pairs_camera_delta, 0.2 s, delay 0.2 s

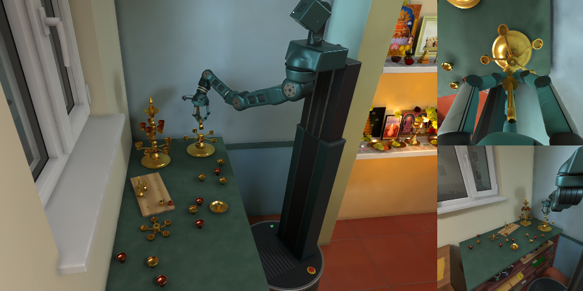R -105 -153 1798, -4 86 51, 60 -39 70, 12, tips 0 -15 151, 11 7 152, -13 7 152. Base. Camera 1019, 3 -86 -51

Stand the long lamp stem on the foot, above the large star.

position x=+3 y=+8 z=+12 rotation rx=+0.5 ry=+0.1 rz=-0.1 grip=-11 thumb thumb_x=+0 thumb_y=+8 thumb_z=-3 index index_x=-19 index_y=-7 index_z=-11 middle middle_x=+18 middle_y=-5 middle_z=-10 | base forward=+0 left=+0 turn_left=+0.0
